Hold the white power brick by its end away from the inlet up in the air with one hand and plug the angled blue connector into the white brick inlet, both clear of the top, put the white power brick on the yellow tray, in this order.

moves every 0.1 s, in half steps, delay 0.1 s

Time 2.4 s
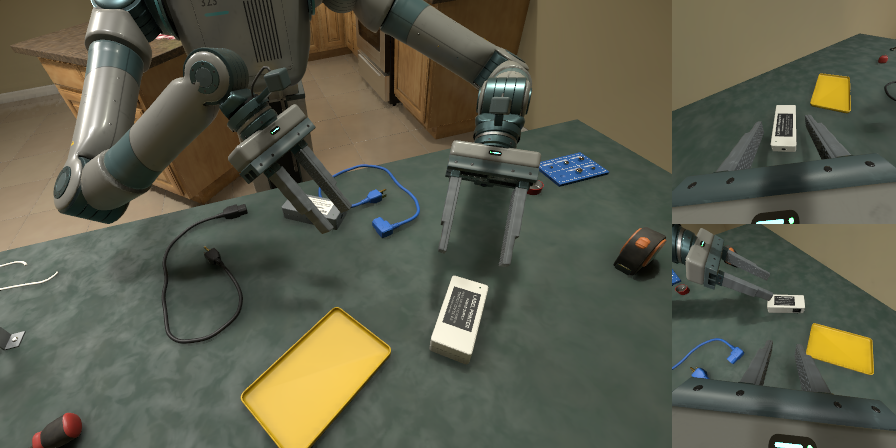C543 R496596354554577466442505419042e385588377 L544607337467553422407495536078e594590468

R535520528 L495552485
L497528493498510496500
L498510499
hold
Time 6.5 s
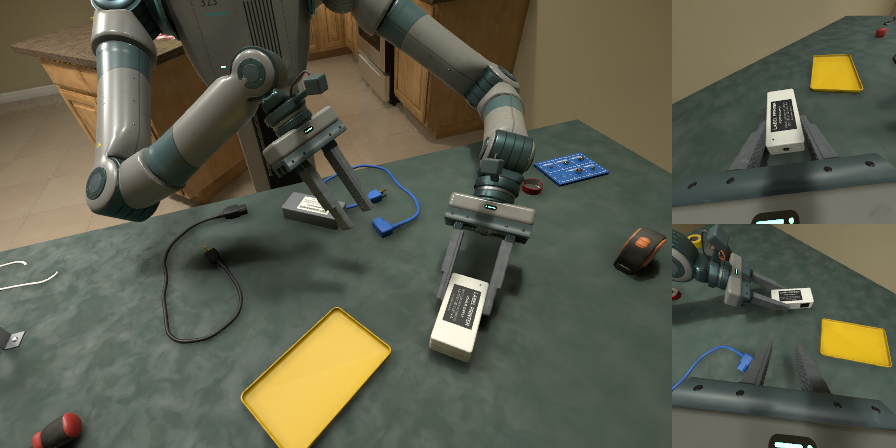C543 R503601359548579462433505426042e397590379 L541623329461553425411500546058e588596462

R570540551507538511500e603446496 L514396511474516482500
R571548554507542511500e610438498 L520410514468520479500
R561558546507542511500e603442503 L525432517467520478500
R548568538507540511500e587448505 L526452518465522477500
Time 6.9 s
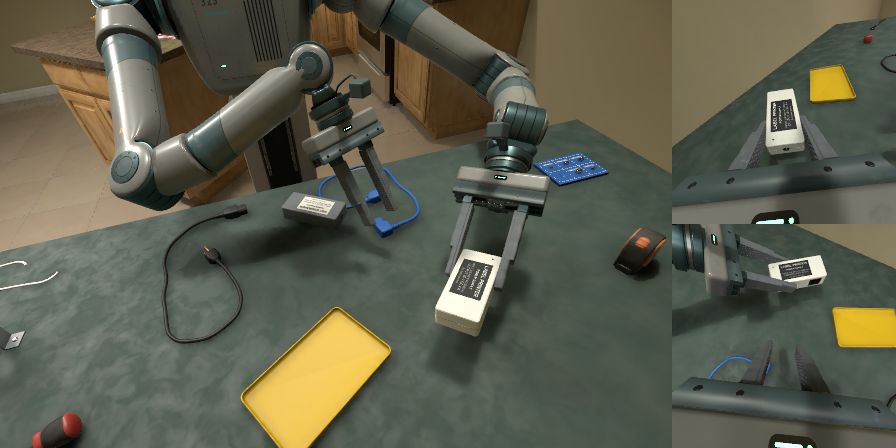C543 R514608367535583457420503441042e412584379 L544609330459547422416514553058e592590464

R529566526507532509500e563456503 L528464519465520477500
R512556514505524508500e538464499 L526468518468520479500
R502536508e520476498 L521470515474516482500
R498518503e510486499 L514470511480512486500
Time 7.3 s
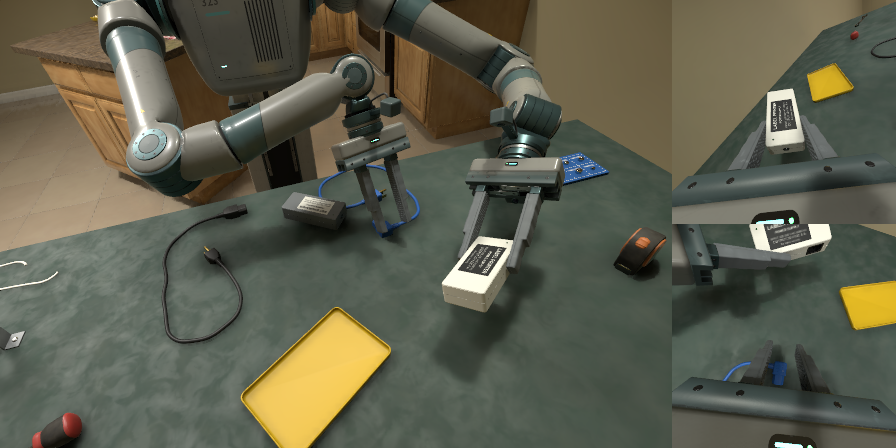C543 R519618370523586455410500455042e423577379 L548603333455538419425534558058e596587470

hold
L501488505493504496500
hold
hold
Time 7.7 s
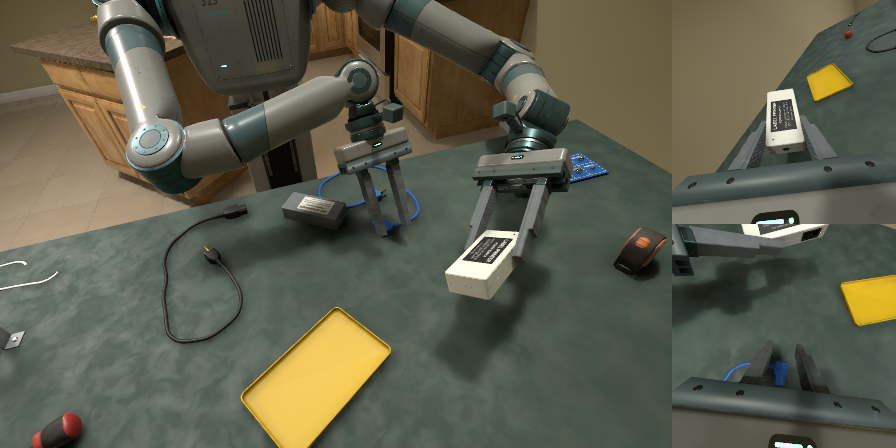C543 R519620370521587455410500457042e424575379 L550601334453535419430541558058e597586472

L499494502
hold
hold
R495516509e498494496
R491532515e494492494
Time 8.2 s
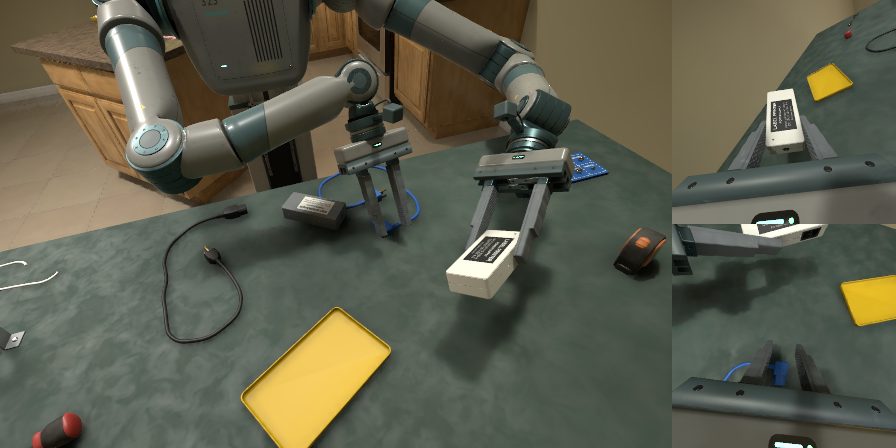C543 R519620370521587455410500457042e424575379 L550601334453535419430541558058e597586472

R489542519e493498496
R490540517e495508501
R492526514501500498500e496510502
R495514509
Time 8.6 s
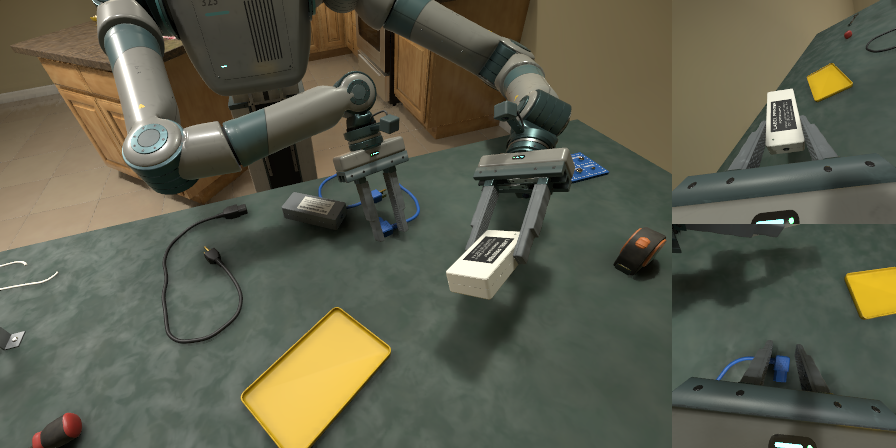C543 R518626373522587455410500457042e423575379 L550601334453535419430541558058e597586472

hold
R498500503500500500460
R498498503500500500460
R499498502500500500469
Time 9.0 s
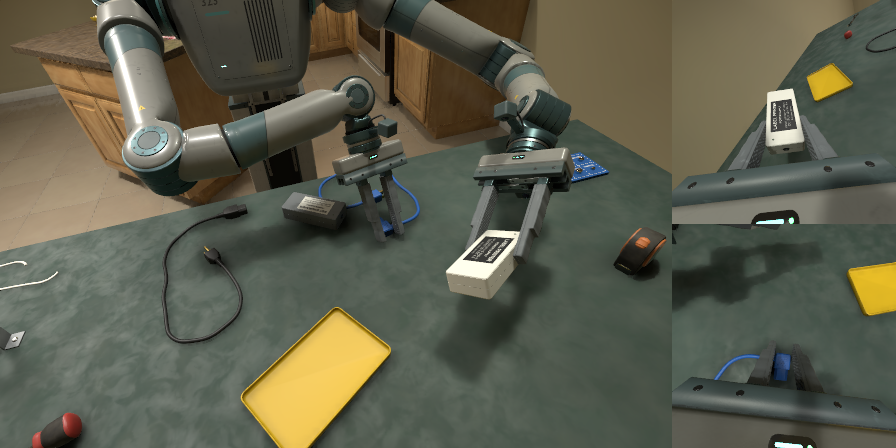C543 R518627373522587455410500457026e422575379 L550601334453535419430541558058e597586472

hold
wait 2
R483482497496494500500 L494488506496502500500
R467466490496490500500 L492480509496506500500
R441454486508488502500 L490464517491510499500
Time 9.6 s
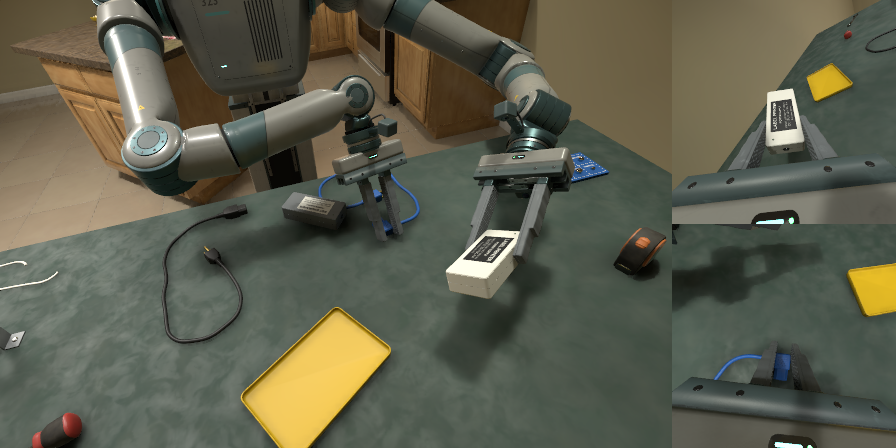C543 R517626373522586455410500456026e422575379 L550600334453535419430542558058e597586472

R423452485525490505500 L486450524489516498500
R411456489541494510500 L483438529488520497500
R409462493547498511500 L481432533485524498500
R409468497550500513500 L480428534485524498500
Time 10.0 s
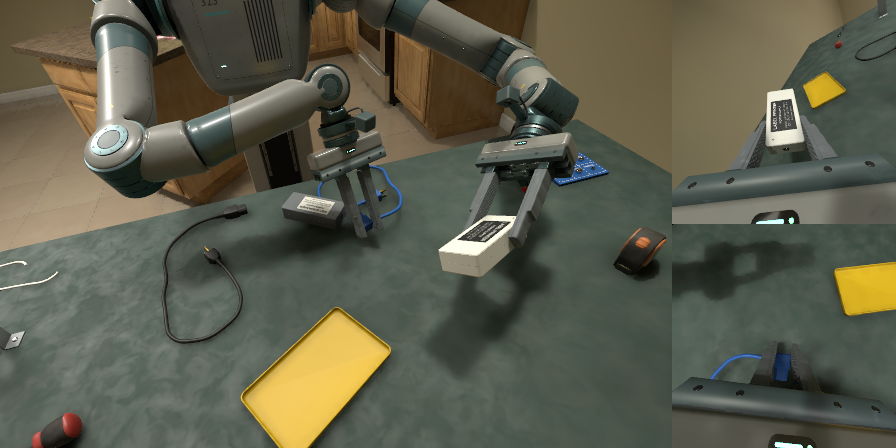C543 R506620370522592466413503452026e412571374 L548594337447531421436545562058e598585473

R410472498549502515500 L479426536482526499500
R414476500551504516500 L478424538483526497500
R417478502551508516500e455474485 L477426540482526499500
R421480507551510516500e458466484 L475428539483526497500
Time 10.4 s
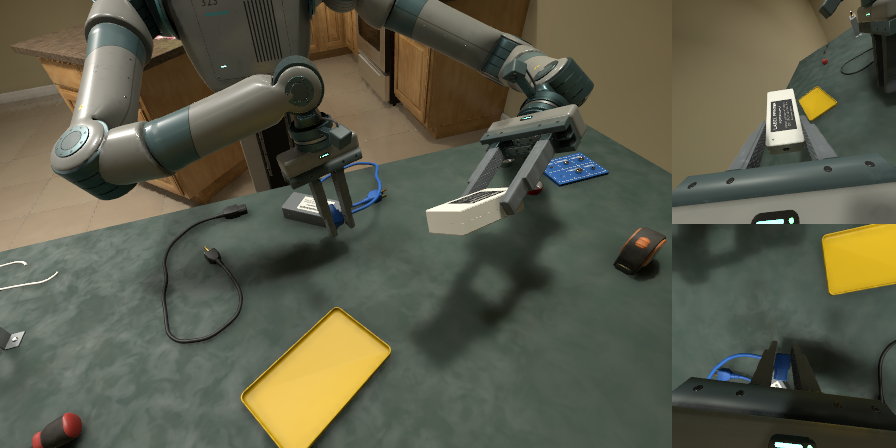C543 R493616370514599492411509455026e402569371 L545583342437526427445551566058e598584474

R428480508549512515500e469466486 L473430538482526499500
R435480512549512515500e470462487 L471432536483526497500
R443478513547514514500e478466489 L470432538482526499500
R449476516547516514500e484456488 L468436539483526497500
